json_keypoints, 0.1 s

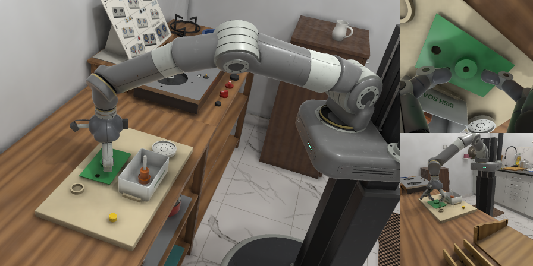R 738 -51 55, 1 -3 -100, 19 -98 3, 47, tips 0 -36 158, 30 124 157, 0 34 160, -30 124 157. Camera 588 956 893, -11 -81 -57, -99 5 12
{"arm": {"points": [737.1, -46.4, 174.9, 731.5, -17.7, 53.8, 744.1, -83.3, 56.1], "thumb": [0.0, -36.3, 157.9], "index": [30.3, 124.3, 157.3], "middle": [0.0, 33.9, 160.2], "ring": [-30.3, 124.4, 157.0]}}

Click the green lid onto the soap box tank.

{"arm": {"points": [737.0, -46.4, 158.7, 732.5, -21.8, 37.8, 743.5, -79.1, 39.8], "thumb": [0.0, -32.8, 157.9], "index": [30.3, 124.1, 157.8], "middle": [0.0, 29.5, 160.2], "ring": [-30.3, 124.2, 157.0]}}
